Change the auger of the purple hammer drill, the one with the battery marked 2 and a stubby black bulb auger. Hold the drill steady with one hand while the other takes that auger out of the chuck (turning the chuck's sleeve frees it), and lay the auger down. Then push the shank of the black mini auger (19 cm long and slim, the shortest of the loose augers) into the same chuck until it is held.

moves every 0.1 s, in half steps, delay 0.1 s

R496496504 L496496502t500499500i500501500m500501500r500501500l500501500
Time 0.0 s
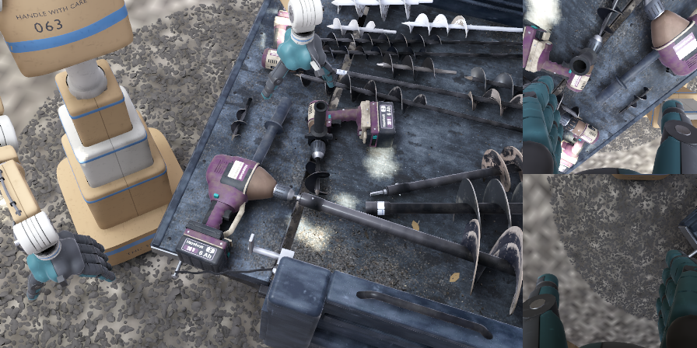C560 R384851375500600501589500545156t500404681i543593684m514593684r486593684l457593684e339795444 L530820515500600501411500454157t500597680i543407683m514407683r486407683l457407683e501775590

L510496495498506496500t500494500i500506500m500506500r500506500l500506500
L535500486499514488500t500488500i500512500m500512500r500512500l500512500
L551506475501522484500t500488500i500512500m500512500r500512500l500512500
L558514465503526484500t500490500i500511500m500511500r500511500l500511500
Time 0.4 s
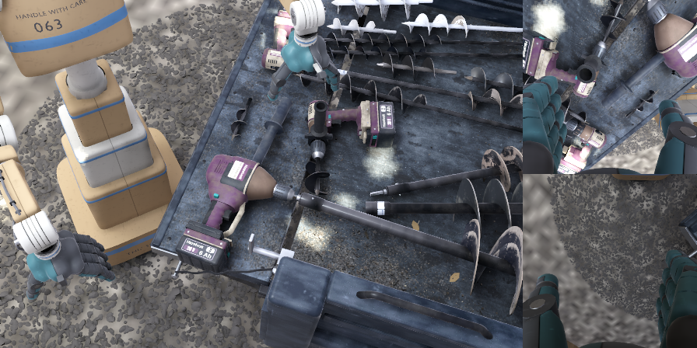C560 R384851376500600501589500545156t500404681i543593684m514593684r486593684l457593684e339795444 L536821512505600500408505461148t500589681i543415684m514415684r486415684l457415684e501776587

L554520461507526484500t500490499i500511500m500511500r500511500l500511500
L544522462511526487500t500490500i500511500m500511500r500511500l500511500
L532520466513528489500t500490500i500504500m500504500r500504500l500504500
L524518465515528489500t500497500i500504500m500504500r500504500l500504500
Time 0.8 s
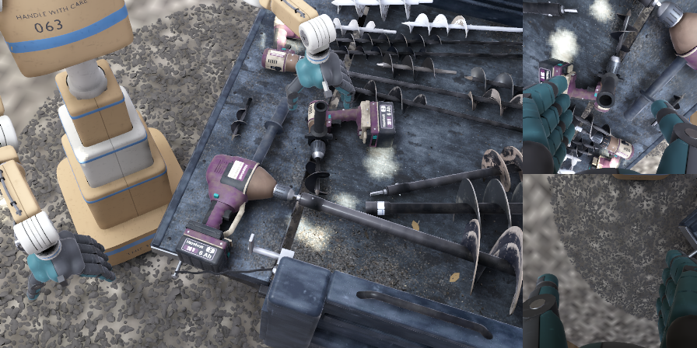C560 R385851375500600501589500545156t500404681i543593684m514593684r486593684l457593684e339795444 L548826504514599504403514480123t500577681i543429684m514429684r486429684l457429684e499785573

L516516467517526491500t500497500
L508514468518526493500t500501500i500499500m500499500r500499500l500499500
L502512468518526495500t500495500i500501500m500501500r500501500l500501500
L496510470518526497500t500499500
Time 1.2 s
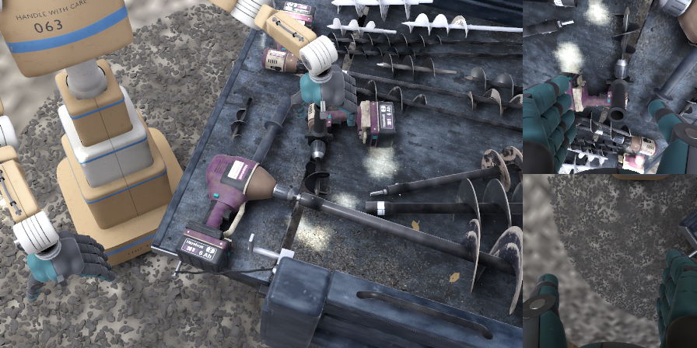C560 R384851375500600501589500545156t500404681i543593684m514593684r486593684l457593684e339796445 L552831496520597514402520505119t500574681i543430684m514430684r486430684l457430684e495791554

L491508472520524497500t500498500i500501500m500501500r500501500l500501500
L487504471520524499500t500490501i500505500m500505500r500505500l500505500
L489500479514518499500t500499500i500501500m500501500r500501500l500501500
L492498492506508498500t500492500i500503500m500503500r500503500l500503500
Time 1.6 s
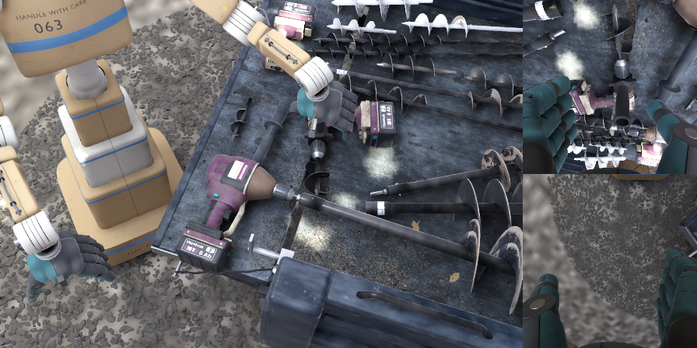C560 R384851375500600501589500545156t500404681i543593684m514593684r486593684l457593684e339796445 L551832490523594523405518524111t500569681i543433684m514433684r486433684l457433684e490792542

Lt500503499i500499500m500499500r500499500l500499500
R498496504 Lt500503499
hold
hold
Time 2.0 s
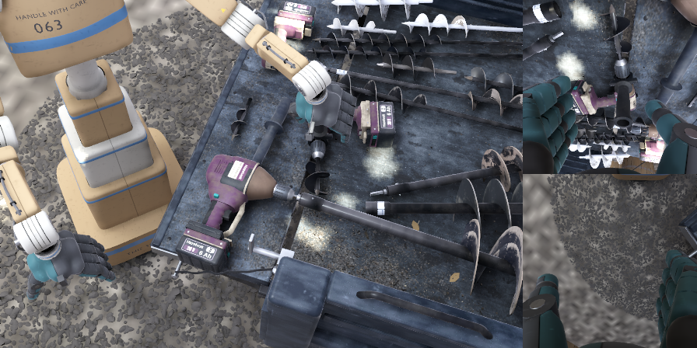C560 R384851376500600501589500545156t500404681i543593684m514593684r486593684l457593684e339796445 L551833490524594524405518525112t500570681i543432684m514432684r486432684l457432684e490793541

L496494502
L494492504
L494492504
hold
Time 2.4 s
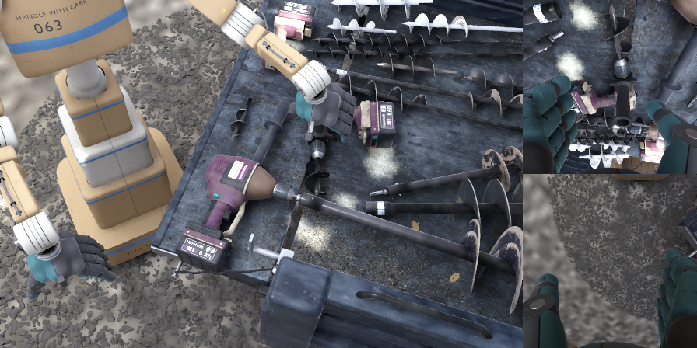C560 R384851375500600501589500545156t500404681i543593684m514593684r486593684l457593684e339795445 L550832490524594524405518525113t500571680i543432684m514432684r486432684l457432684e490793541

L496494502
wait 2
R496500502 L496500502
R496510502e508500492 L496510502e497508484
R496522504e508514492 L496522502e497522484
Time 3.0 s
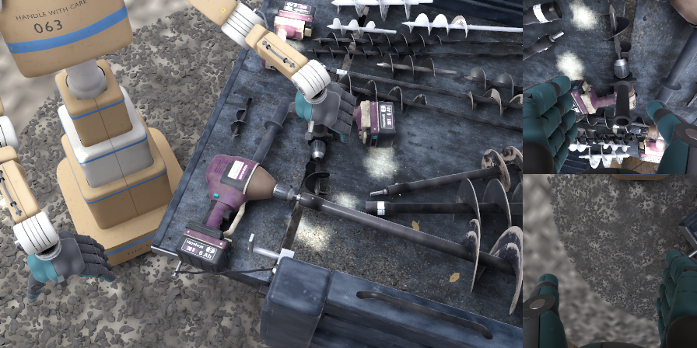C560 R384852375500600501589500545156t500404681i543593684m514593684r486593684l457593684e339796445 L550833490524594524405518525114t500571680i543432684m514432684r486432684l457432684e490794541

R496536504e508526494 L496534502e497532484
R498544502e510528495 L496542502e497538486
R496550504e510530495 L496548504e495542486
R496544504e508530494 L496542502e497538486
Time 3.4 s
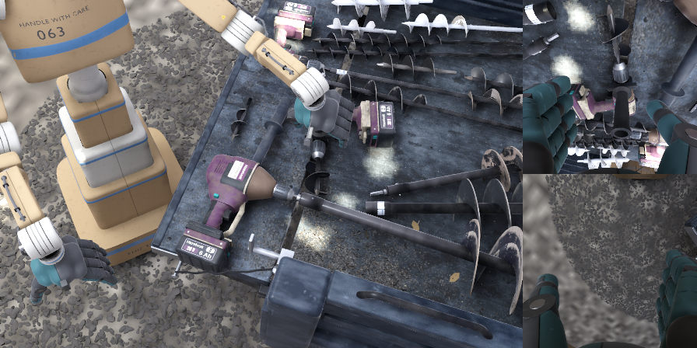C560 R384861375500600501589500545156t500404681i543593684m514593684r486593684l457593684e339806445 L550842490524594524405518525114t500571680i543432684m514432684r486432684l457432684e490803542

R498538502e508528492 L496536502e497536484
R498536502e510528493 L496534502e499536484
R496536502e508530492 L498536502e499536486
R496536504e508530492 L498536502e499536484
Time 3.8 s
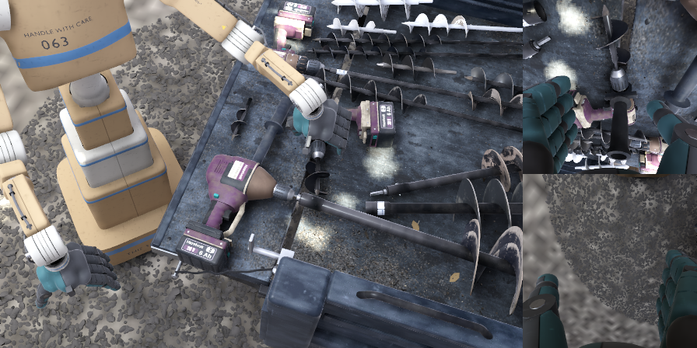C560 R384871375500600501589500545156t500404681i543593684m514593684r486593684l457593684e339815445 L550851490524594524405518525114t500571680i543432684m514432684r486432684l457432684e490812542

R496536504e508530492 L496536502e499536486
R498536502e508528492 L496534502e499536486
R496538502e508530492 L496536504e499536486
R496536502e508530492 L498536504e499536486
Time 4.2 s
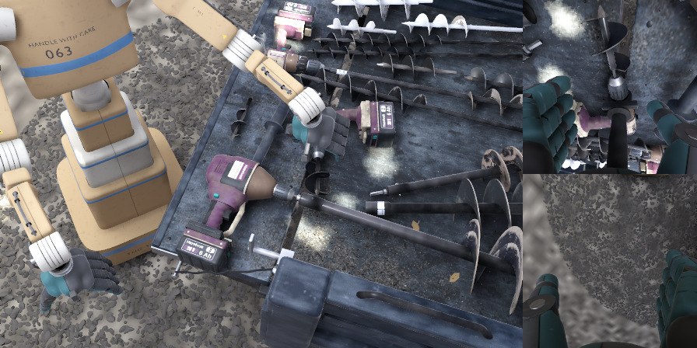C560 R384880375500600501589500545156t500404681i543593684m514593684r486593684l457593684e339824445 L550860490524594524405518525114t500571680i543432684m514432684r486432684l457432684e490821542

R496534504e508530492 L498534502e499536486
R498534504e508530492 L498532502e499536484
R498530502e508530492 L496526502e501534486
R498518502e509522490 L496516502e503526486
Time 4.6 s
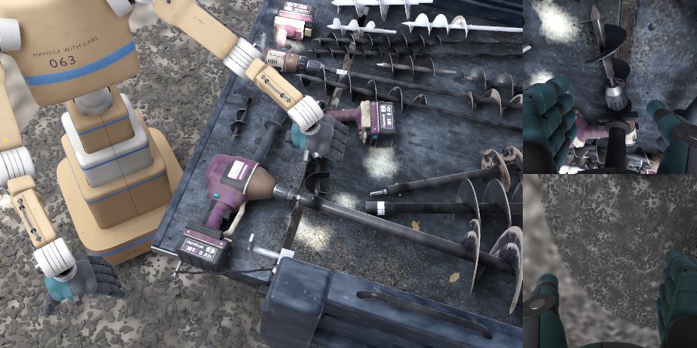C560 R384888376500600501589500545156t500404681i543593684m514593684r486593684l457593684e338834444 L550869490524594524405518525114t500571680i543432684m514432684r486432684l457432684e491830542

hold
R496496502
hold
hold
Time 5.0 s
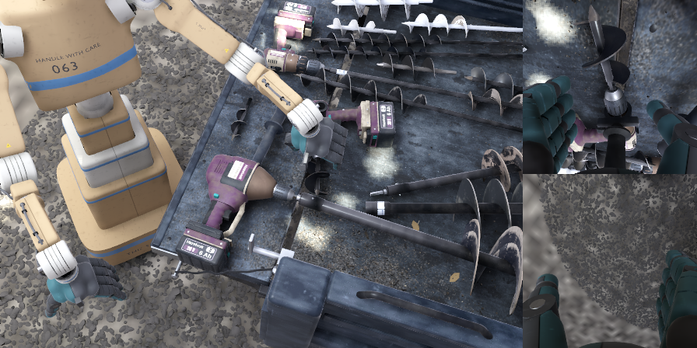C560 R384889375500600500589500545156t500404681i543593684m514593684r486593684l457593684e338836444 L550870490524594524405518525114t500571680i543432684m514432684r486432684l457432684e491832542

hold
L496506504t500497500i500502500m500502500r500502500l500502500
L496514508500502500500t500492500i500507500m500507500r500507500l500507500
L493518510t500488500i500511500m500511500r500511500l500511500
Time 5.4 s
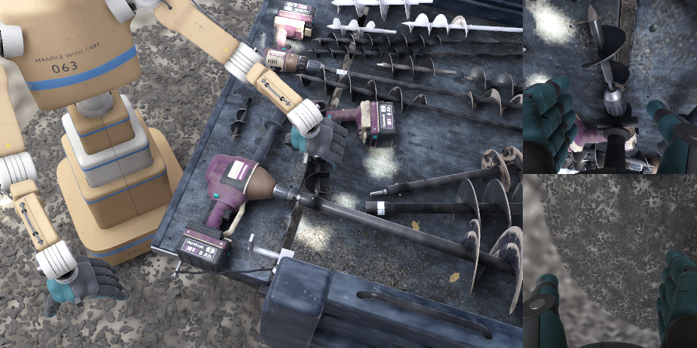C560 R384890375500600501589500545156t500404681i543593684m514593684r486593684l457593684e338836444 L550872490524594524405518525112t500570680i543433684m514433684r486433684l457433684e491833543

L494516508500502500500t500488500i500511500m500511500r500511500l500511500
L498514506t500488500i500511500m500511500r500511500l500511500
L500512506t500488500i500511500m500511500r500511500l500511500
L500510506t500488500i500512500m500512500r500512500l500512500
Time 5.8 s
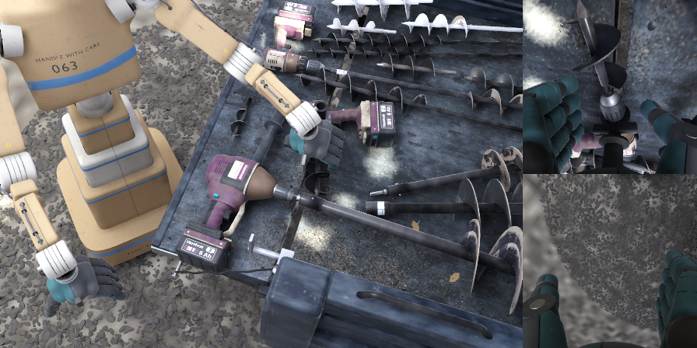C560 R384890375500600501589500545156t500404681i543593684m514593684r486593684l457593684e338836444 L550876491524594524405518526086t500558680i543446684m514446684r486446684l457446684e490834544

L502510506t500497500i500501500m500501500r500501500l500501500
L502510506t500490499i500503499m500503499r500503499l500503499
L500510506t500496500i500503500m500503500r500503500l500503500
L500510504t500495500
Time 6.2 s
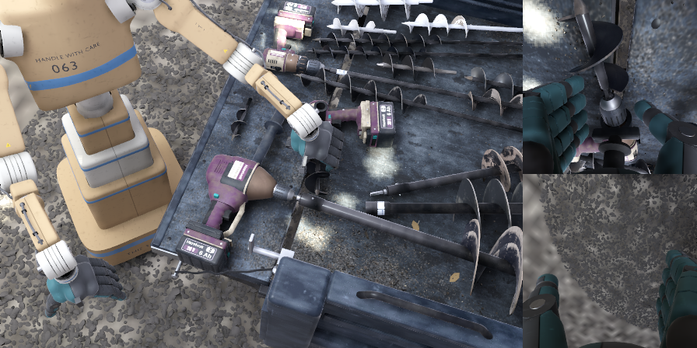C560 R384890375500600501589500545156t500404681i543593684m514593684r486593684l457593684e338836444 L551879492524594524405517526071t500550680i543453684m514453684r486453684l457453684e490835545

L500510504t500488498i500507499m500507499r500507499l500507499
L500510506t500497500i500501500m500501500r500501500l500501500
L502510506t500501500
L502510506
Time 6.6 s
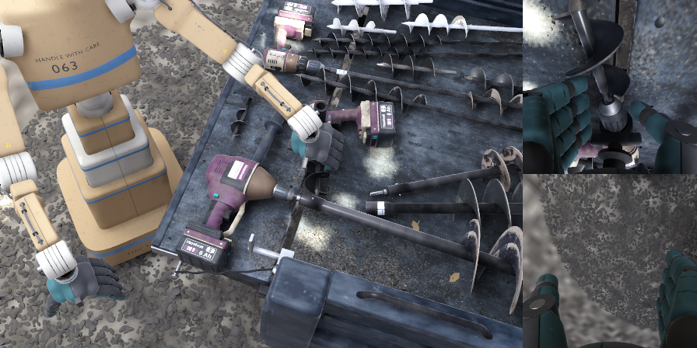C560 R384890375500600501589500545156t500404681i543593684m514593684r486593684l457593684e338836444 L551882493524594524405517526060t500543680i543457683m514457683r486457683l457457683e489836545

L500508504
L498504504
hold
hold
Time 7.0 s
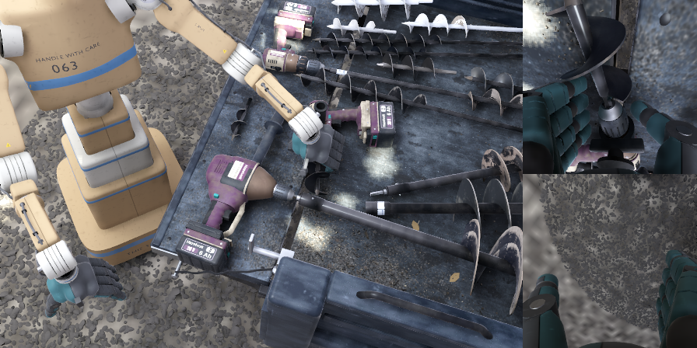C560 R384890375500600501589500545156t500404681i543593684m514593684r486593684l457593684e338836444 L552885494524594524405517526064t500546680i543456684m514456684r486456684l457456684e489837546

hold
Lt500495500i500505500m500505500r500505500l500505500
hold
Li500505500m500505500r500505500l500505500
Lt500495500i500505500m500505500r500505500l500505500
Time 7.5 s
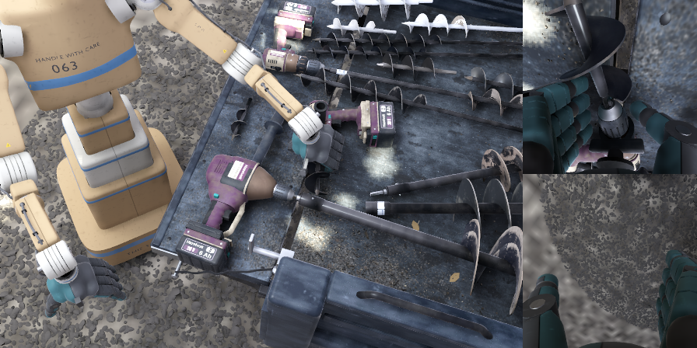C560 R384890375500600501589500545156t500404681i543593684m514593684r486593684l457593684e338836444 L552885494524594524405518526058t500543680i543460684m514460684r486460684l457460684e489837546

Lt500495500i500505500m500505500r500505500l500505500
Lt500495500i500505500m500505500r500505500l500505500
Lt500495500i500505500m500505500r500505500l500505500
Lt500495500i500505500m500505500r500505500l500505500
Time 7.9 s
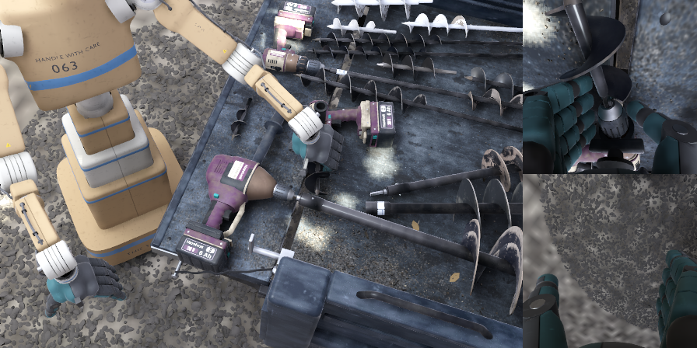C560 R384890375500600501589500545156t500404681i543593684m514593684r486593684l457593684e338836444 L552884494524594524405518526048t500539680i543466684m514466684r486466684l457466684e489837546

Lt500495500i500505500m500505500r500505500l500505500
Lt500501500i500505500m500505500r500505500l500505500
Lt500501500i500505500m500505500r500500499l500505500
Li500506500m500506500r500499500l500506500
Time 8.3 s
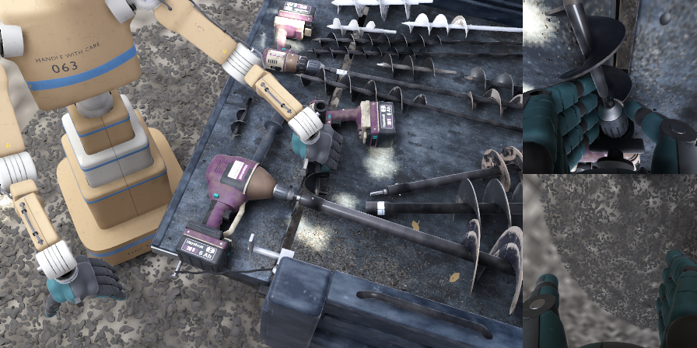C560 R384890375500600501589500545156t500404681i543593684m514593684r486593684l457593684e338836444 L552884494524594524405518526041t500538680i543471684m514471684r486471684l457471684e489837546

Li500506500m500506500l500506500
hold
Li500507499m500507499l500507499
hold
Li500507499m500507499l500507499
hold
Li500507499m500507499l500507499
Lt500499500
hold
Li500507499m500507499l500507499
Lt500499500
hold
Li500502499m500502499r500500499l500502499
Lt500492498i500505498m500505498r500505498l500505498
Lt500484496i500509497m500508497r500509497l500508497
Lt500479494i500511497m500511497r500511497l500511497
hold
Lr500511497
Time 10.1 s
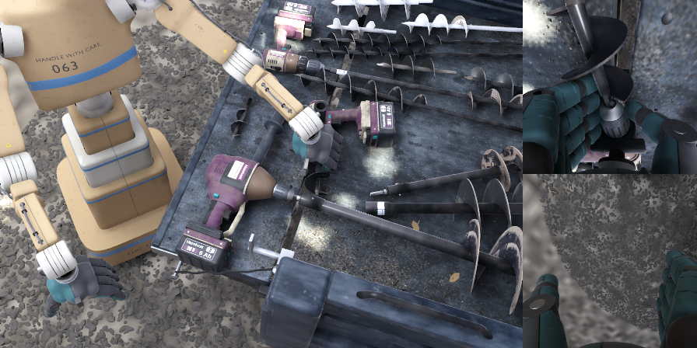C560 R384890375500600501589500545156t500404681i543593684m514593684r486593684l457593684e338836444 L553884494524594524405518527038t500537680i543474684m514474684r486474684l457474684e489837546

Lt500481495
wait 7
L496496502500498508500
L496496502501500516500
L496496502501500518500
L496496502501500520500
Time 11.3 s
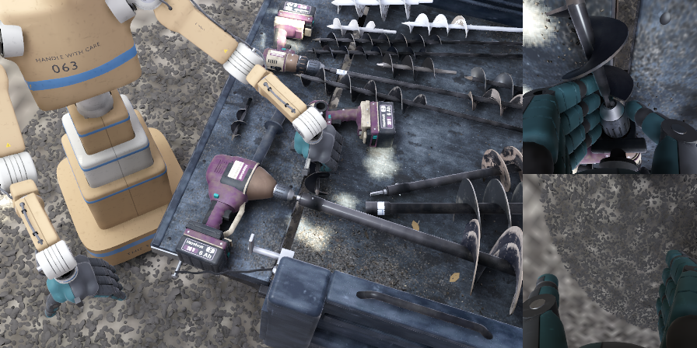C560 R384890375500600501589500545156t500404681i543593684m514593684r486593684l457593684e338836444 L553884494518595524404511527037t500537680i543474684m514474684r486474684l457474684e491833543

L498496502501500520500
L496496502501500520500
L496496502501500522500
L496496502501500522500
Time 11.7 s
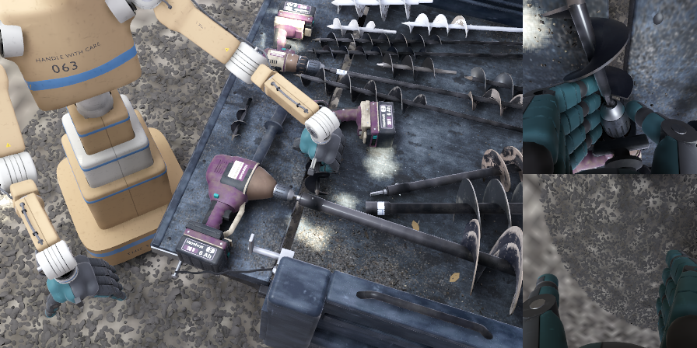C560 R384890375500600501589500545156t500404681i543593684m514593684r486593684l457593684e338836444 L553884494505597525404498527037t500538680i543475684m514475684r486475684l457475684e493826537

L496496502501500522500
L494496504501500520500
L490496505501502514500
hold
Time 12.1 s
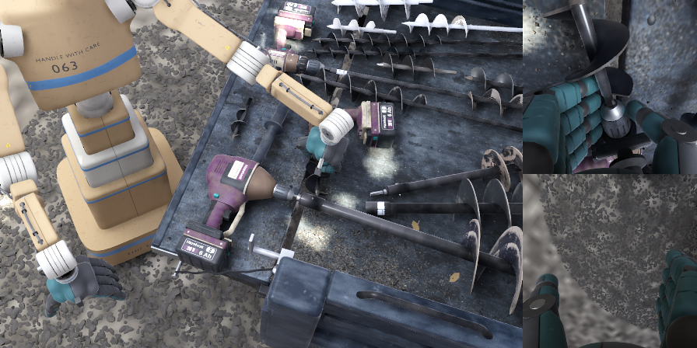C560 R384890375500600501589500545156t500404681i543593684m514593684r486593684l457593684e338836444 L554884493493596526405486527038t500539681i543475683m514475683r486475683l457475683e494817530

hold
Lt500484495i500507498m500506498r500506498l500507498
Lt500495499i500502500m500502500r500502500l500502500
Lt500501500i500499500m500499500r500499500l500499500
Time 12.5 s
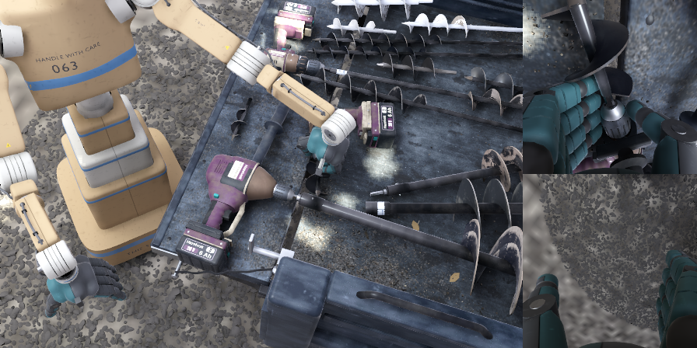C560 R384890375500600501589500545156t500404681i543593684m514593684r486593684l457593684e338836444 L554884493493596526405486527038t500539681i543475683m514475683r486475683l457475683e494817530

Lt500501500i500498500m500498500r500498500l500498500
Lt500501500i500498500m500498500r500498500l500498500
Lt500502500i500498500m500498500r500498500l500498500
Lt500505500i500494500m500494500r500493500l500494500
